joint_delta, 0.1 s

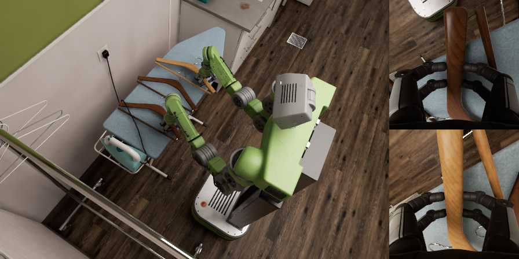R joints 21 0 76 32 126 139 43, 524 -372 913, 0 0 -100, 47 88 0, 25, tips 18 -21 129, 18 20 129, -18 20 129, -18 -21 129. L joints -24 7 56 50 120 148 26, 523 0 897, -1 0 -100, 46 89 -1, 24, tips 18 21 129, 18 -19 129, -18 -19 129, -18 22 130. Torso joints 690. Camera 154 625 2257, 16 -44 -88, -85 -51 10

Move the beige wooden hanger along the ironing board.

R501505520486485522483485t500515492i500475485m500474485r500526484 L470443542528474530504485t500484491i500525484m500525483r500473484
